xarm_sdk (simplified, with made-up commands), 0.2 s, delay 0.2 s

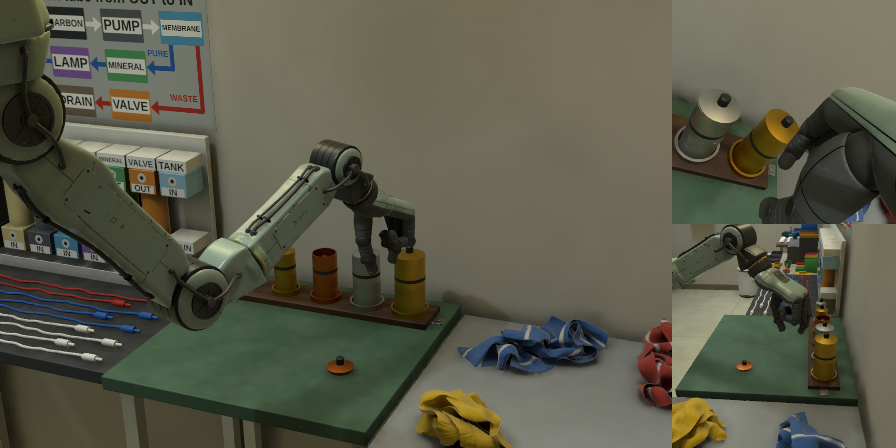R 775 -44 158, 5 -1 -100, 100 -6 5, 20, tips 20 28 149, 20 83 150, 8 53 87, -13 48 79. Base. Camera -595 -1107 895, 71 61 -36, 64 -77 -4
arm.set_servo_cartesian([775.4, -44.2, 158.2, 177.3, 0.2, 86.4])
arm.set_gripper_position(150)
arm.move_thumb(19.8, 28.5, 148.6)
arm.move_index(20.3, 82.9, 149.6)
arm.move_middle(8.2, 53.0, 86.5)
arm.move_ring(-13.4, 48.1, 79.1)
base.move(0.0, 0.0, 0.0)

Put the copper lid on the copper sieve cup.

arm.set_servo_cartesian([689.7, -51.0, 116.5, 177.8, 0.2, 88.8])
arm.set_gripper_position(147)
arm.move_thumb(19.6, 28.7, 148.6)
arm.move_index(20.3, 82.6, 149.6)
arm.move_middle(8.2, 52.8, 88.8)
arm.move_ring(-13.4, 48.2, 79.8)
base.move(0.1, 0.0, 0.0)
